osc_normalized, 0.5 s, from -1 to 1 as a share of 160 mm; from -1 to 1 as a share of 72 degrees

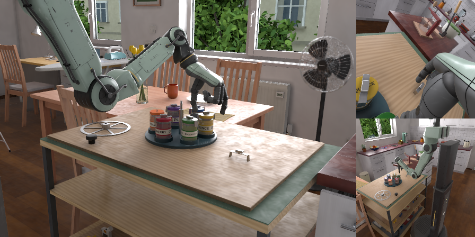R 644 -93 158, 0 1 -100, 46 -89 -1, 51, tips 20 8 148, 19 104 150, 8 52 89, -13 48 79. Base. Camera -305 -811 457, 71 65 -27, 67 -74 1

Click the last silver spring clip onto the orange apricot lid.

[-0.042, -0.691, -0.216, 0.000, -0.004, -0.210, 0.12, 0.000, 0.000, 0.000, 0.000, 0.000, 0.000, 0.000, 0.000, 0.000, 0.000, 0.000, 0.000, 0.000, 0.000, 0.000]
